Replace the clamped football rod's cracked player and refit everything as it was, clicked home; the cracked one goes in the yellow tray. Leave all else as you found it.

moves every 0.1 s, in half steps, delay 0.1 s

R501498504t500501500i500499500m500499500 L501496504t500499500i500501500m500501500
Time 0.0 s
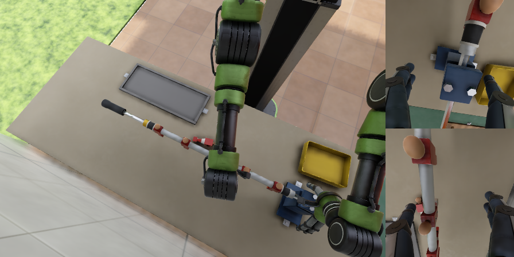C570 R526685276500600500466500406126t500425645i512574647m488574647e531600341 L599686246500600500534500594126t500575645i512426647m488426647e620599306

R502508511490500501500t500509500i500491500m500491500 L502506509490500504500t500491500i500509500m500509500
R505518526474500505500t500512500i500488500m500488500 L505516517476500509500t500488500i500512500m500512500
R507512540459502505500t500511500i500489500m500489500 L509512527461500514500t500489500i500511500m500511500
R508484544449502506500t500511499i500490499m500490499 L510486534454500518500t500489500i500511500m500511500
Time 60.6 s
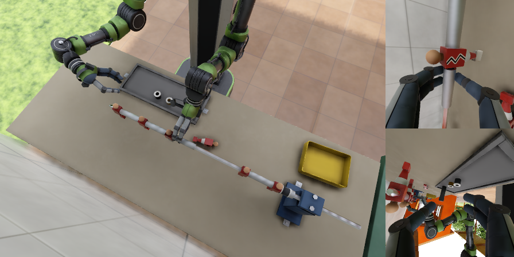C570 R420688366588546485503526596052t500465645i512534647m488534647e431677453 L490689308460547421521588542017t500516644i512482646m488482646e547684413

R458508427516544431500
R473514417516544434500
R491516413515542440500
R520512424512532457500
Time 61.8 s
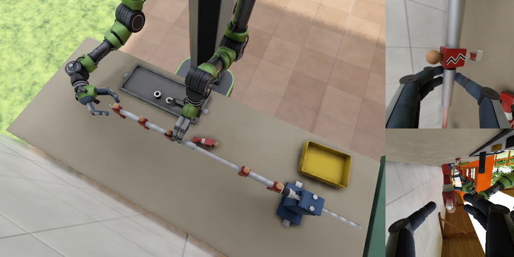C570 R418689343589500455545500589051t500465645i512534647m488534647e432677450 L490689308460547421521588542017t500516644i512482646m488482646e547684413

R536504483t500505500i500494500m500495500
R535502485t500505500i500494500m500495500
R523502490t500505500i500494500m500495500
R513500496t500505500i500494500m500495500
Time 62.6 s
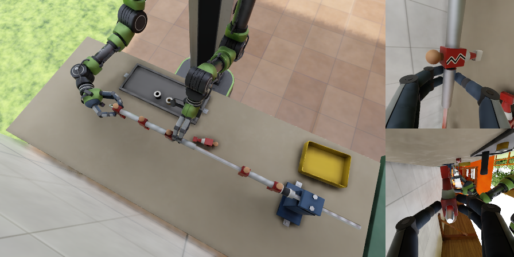C570 R424690340589500455545500589026t500478646i512519647m488522647e434677449 L490689308460547421521588542017t500516644i512482646m488482646e547684413

Rt500499500i500499499m500495500
Rt500506498i500494498m500496499
Rt500513495i500489496m500492497
Rt500519492i500485494m500488495
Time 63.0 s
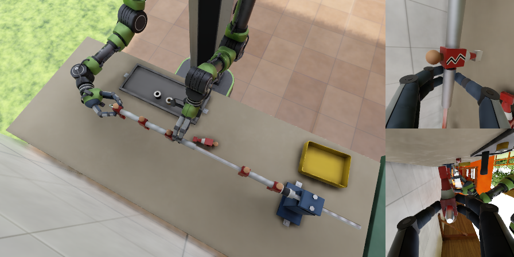C570 R424690340589500455545500589023t500478646i512518647m488519647e434677449 L490689308460547421521588542017t500516644i512482646m488482646e547684413

hold
Rm500487495
R490498507t500516494i500485494
R472498517
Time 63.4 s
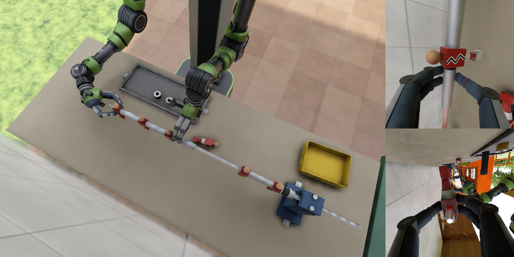C570 R424690340589500455545500589021t500480644i512518647m488519646e434677449 L490689308460547421521588542017t500516644i512482646m488482646e547684413

R452498528
R439498534
R433498537
R430498537
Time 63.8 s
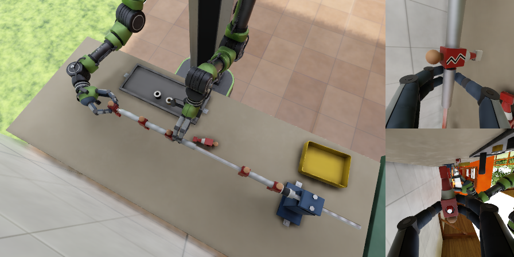C570 R417690344589500455545500589021t500480645i512518647m488519646e430676450 L490689308460547421521588542017t500516644i512482646m488482646e547684413

R444494546498494510500
R463488561495482527500
R492482575490472545500
R516480583488462557500
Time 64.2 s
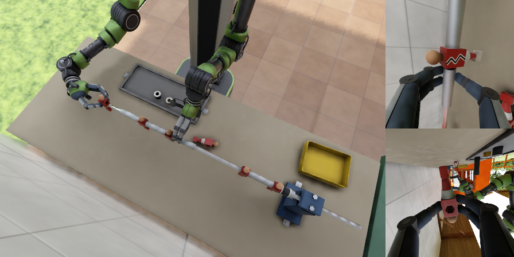C570 R408689352591506459540505591021t500480645i512518647m488519646e426675451 L490689308460547421521588542017t500516644i512482646m488482646e547684413

R535480582486458564500
R546484577486456567500
R554492570486454567500
R562502562484454566500
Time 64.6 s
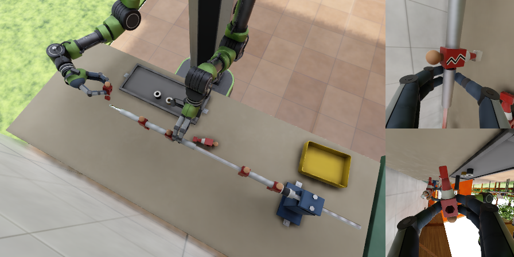C570 R413687366590537478514523596021t500480645i512518647m488519646e429677454 L490689308460547421521588542017t500516644i512482646m488482646e547684413

R568510554484454566500
R576520547484454566500
R580526543486454567500
R583530538486456567500
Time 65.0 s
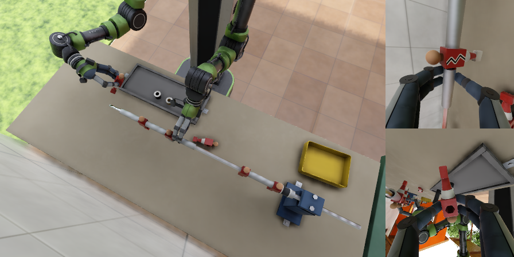C570 R424691375573568495478530593021t500480645i512518647m488519646e437680456 L490689308460547421521588542017t500516644i512482646m488482646e547684413

R585534536484456566500
R586534538486456564500
R586536538486456564500
R586536538484456566500
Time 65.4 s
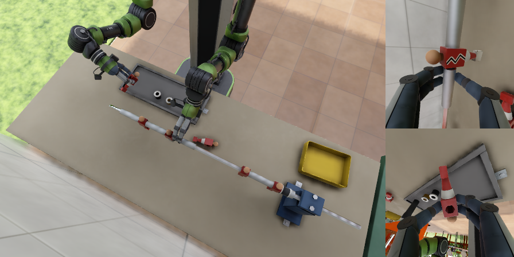C570 R437697381542591503445522581021t500480645i512518647m488519646e448684462 L490689308460547421521588542017t500516644i512482646m488482646e547684413

R582544536486458562500
R571556533488464555500
R553564525491472541500
R532566517495484524500
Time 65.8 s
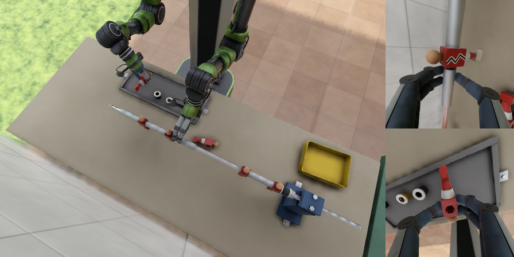C570 R449705387507600502424505564021t500480645i512518647m488519646e457686473 L490689308460547421521588542017t500516644i512482646m488482646e547684413

R515554508497492511500
hold
R501514501
hold
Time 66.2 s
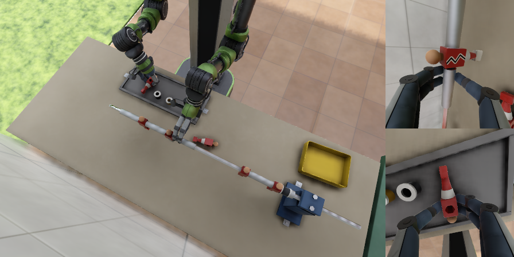C570 R452714388500600500420500560021t500480645i512518647m488519646e458686477 L490689308460547421521588542017t500516644i512482646m488482646e547684413

hold
hold
R501500501t500512496i500488496m500490496 L481498512i500510497m500510497
Rt500504499i500496499m500496499 L461500522
Rt500499500i500501500m500501500 L445498529
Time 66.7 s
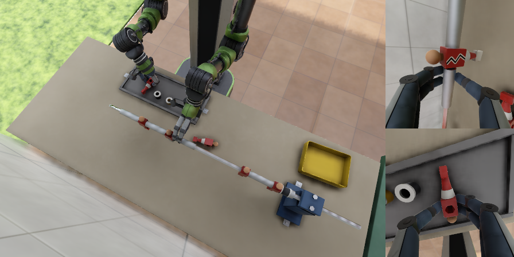C570 R452714388500600500420500560022t500480645i512518647m488519646e458686478 L488689309460547421521588542017t500516644i512482646m488482646e546684413

Rt500498500i500502500m500502500 L446498530
Rt500497500i500503500m500503500 L462498521t500488495i500510497
R499496501t500497500i500504500m500504500 Lt500489495i500509497m500510497
R499468501t500488500i500514500m500512500
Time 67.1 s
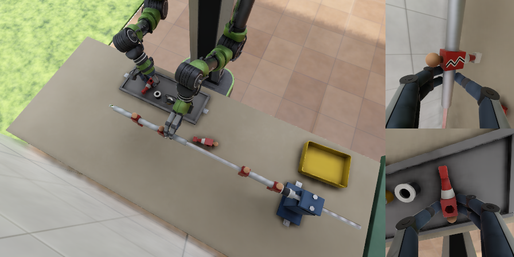C570 R452714388500600500420500560028t500476645i512521647m488522646e458686477 L480689313461547421521588542017t500516644i512482646m488482646e544684413

R493438498502504493500m500511500
R474424486505516476500 L506498500
R450428475510528458500t500497500 L509498498t500487495i500511496m500512496
R432440464514538444500 L509498498i500512496
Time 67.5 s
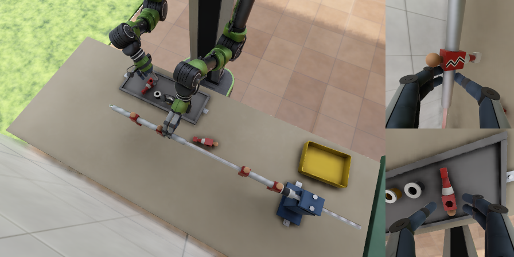C570 R450705386507600501423505564050t500465645i512533647m488533647e455686470 L480689313460547421521588542017t500516644i512481646m488482646e544684413

R424450461514542436500m500501500
R422456463514544433500 L503498500
R421458464514544433500
R424460464516544434500
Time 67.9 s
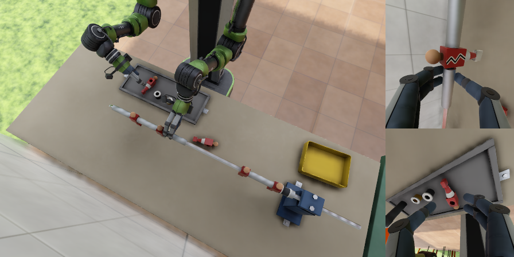C570 R438697380543590503446523581052t500465645i512534647m488534647e445683460 L481689312460547421521588542017t500516644i512482646m488482646e545684413

R425462463516544434500
R427464461516544434500
R428468457514544433500
R436476450514544433500
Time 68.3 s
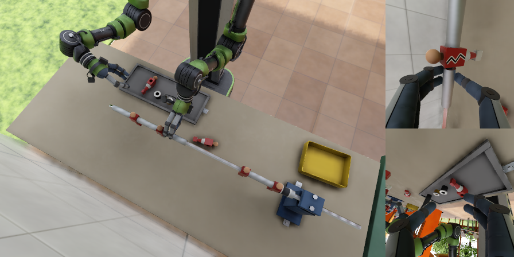C570 R426690373574567496479529593052t500465645i512534647m488534647e435679455 L481689312460547421521588542017t500516644i512482646m488482646e545684413

R443486444514544433500
R451496434516546434500
R456502429516546434500
R464510422516546434500
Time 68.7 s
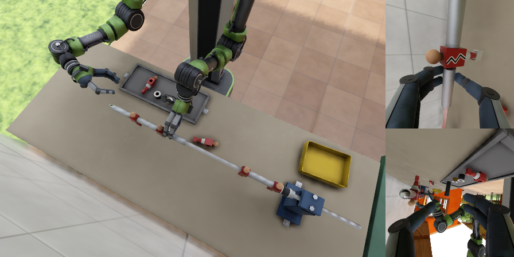C570 R417687363591536479513522597052t500465645i512534647m488534647e429677452 L481689313460547421521588542017t500516644i512482646m488482646e545684413

R473514417514544436500
R502514417512536448500
R535512422509528462500
R557506437505518479500
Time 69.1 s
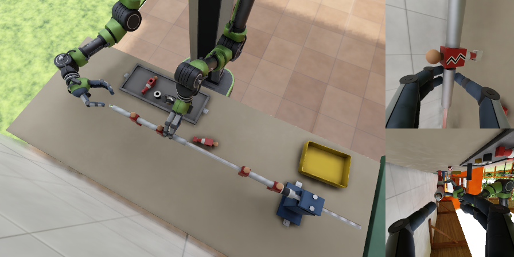C570 R413689349591506460540505592052t500465645i512534647m488534647e429676450 L481689313460547421521588542017t500516644i512482646m488482646e545684413

R563502456
R548500475500504497500
hold
hold
